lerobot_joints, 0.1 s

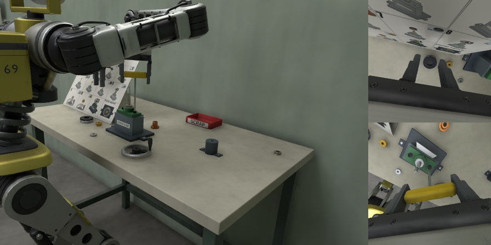R joints 108 21 -92 107 -73 89 -141, 362 -24 218, 0 0 -100, 72 -69 0, 83. L joints 105 63 -102 116 97 -88 53, 390 260 158, 0 0 -100, 0 -100 0, 38. Torso joints 363. Base. Camera -297 -838 388, 72 62 -30, 66 -74 6
{"right_j1.pos": 108.2, "right_j2.pos": 20.8, "right_j3.pos": -92.3, "right_j4.pos": 107.0, "right_j5.pos": -72.5, "right_j6.pos": 89.3, "right_j7.pos": -140.6, "right_grip.pos": 76, "left_j1.pos": 105.2, "left_j2.pos": 62.6, "left_j3.pos": -102.1, "left_j4.pos": 116.3, "left_j5.pos": 96.7, "left_j6.pos": -88.2, "left_j7.pos": 53.2, "left_grip.pos": 34, "t1.pos": 363.3, "forward.pos": 0.0, "left.pos": 0.0, "turn_left.pos": 0.0}

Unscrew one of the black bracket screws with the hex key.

{"right_j1.pos": 108.5, "right_j2.pos": 20.9, "right_j3.pos": -92.5, "right_j4.pos": 107.0, "right_j5.pos": -72.3, "right_j6.pos": 89.1, "right_j7.pos": -140.6, "right_grip.pos": 66, "left_j1.pos": 105.3, "left_j2.pos": 62.5, "left_j3.pos": -102.0, "left_j4.pos": 116.3, "left_j5.pos": 96.8, "left_j6.pos": -88.3, "left_j7.pos": 53.2, "left_grip.pos": 34, "t1.pos": 362.8, "forward.pos": 0.0, "left.pos": 0.0, "turn_left.pos": 0.0}
